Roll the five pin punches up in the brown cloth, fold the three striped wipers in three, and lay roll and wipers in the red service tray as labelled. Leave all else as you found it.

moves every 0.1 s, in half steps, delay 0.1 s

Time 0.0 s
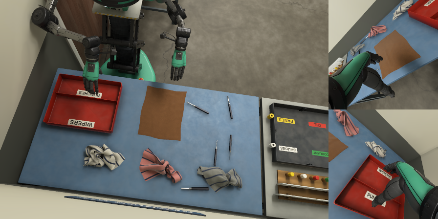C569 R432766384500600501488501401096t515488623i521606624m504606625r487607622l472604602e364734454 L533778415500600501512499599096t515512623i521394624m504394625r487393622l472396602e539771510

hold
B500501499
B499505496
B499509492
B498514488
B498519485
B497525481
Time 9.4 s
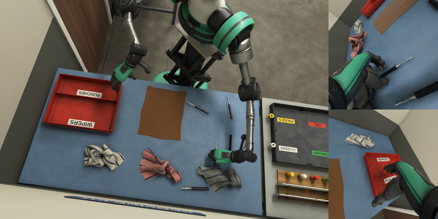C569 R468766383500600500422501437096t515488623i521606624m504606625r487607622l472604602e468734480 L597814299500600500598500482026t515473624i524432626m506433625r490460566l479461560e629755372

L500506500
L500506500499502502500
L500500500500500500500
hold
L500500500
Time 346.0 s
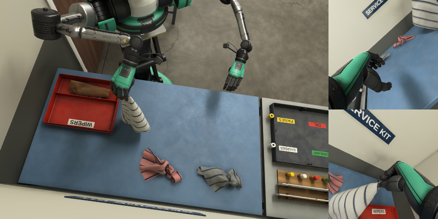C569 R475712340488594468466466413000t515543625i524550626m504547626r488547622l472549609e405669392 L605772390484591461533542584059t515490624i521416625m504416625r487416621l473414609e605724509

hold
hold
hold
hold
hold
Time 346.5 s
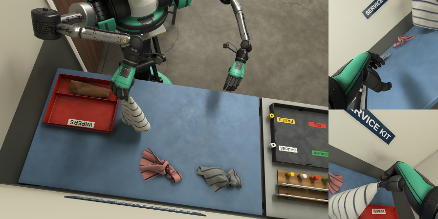C569 R475712340488594468466466413000t515543625i524550626m504547626r488547622l472549609e405669392 L605772390484591461533542584059t515490624i521416625m504416625r487416621l473414609e605724509

hold
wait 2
R506504502500496500500 L502500501
R514506507500490500500 L506500502500502500500
R530512512502484501500e506496500 L510500501500504500500
R541518516502478501500e509496499 L514498503500504500500
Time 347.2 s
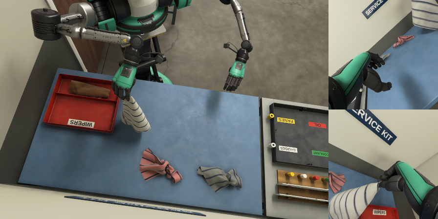C569 R477713341489594468470466411000t515543625i524550626m504548626r488547622l472549609e405670391 L606772391484591461534542584059t515490624i521416625m504416625r487416621l473414609e605724509

R548524519502474501500e510498495 L514498503499506497500
R548526519503472499500 L514498503499506497500
R547530518503474499500 L512500502500506500500
R545532518501476498500 L510500501500506500500
R545534518501478498500 L508500503500506500500
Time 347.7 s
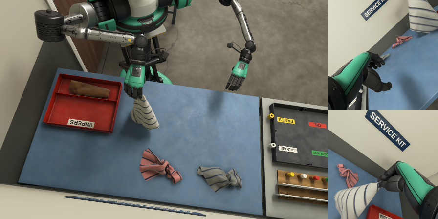C569 R490721346497595468492468406000t514543625i524550626m504548626r488547622l472549609e409670389 L609772391482591461539543582059t515490624i521416625m504416625r487416621l473414609e605726507

R545536516503478499500 L508500503500504500500
R545540518502478501500e523502489 L508498503500504500500
R543542517502478501500e523502489 L508498503500506500500
R541542516502480501500e524506487 L506498502500506500500
R540542514503480499500e522510486 L504500501500506500500
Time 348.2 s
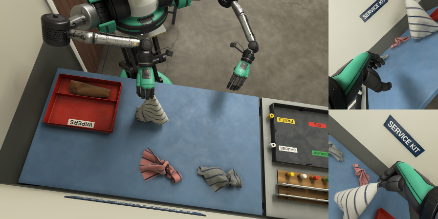C569 R501730350502595469509469405000t514543625i524550626m504548626r488547622l472549609e413671387 L611772392480590462542543580059t515490624i521416625m504416625r487416621l473414609e605727505

R540542514503480499500 L506500500500504500500
R542542515501480498500 L506500502500504500500
R541542516500480500500 L506500502500506500500
R539542516502480501500 L506500502500506500500
R540542514502480501500 L506498500500504500500
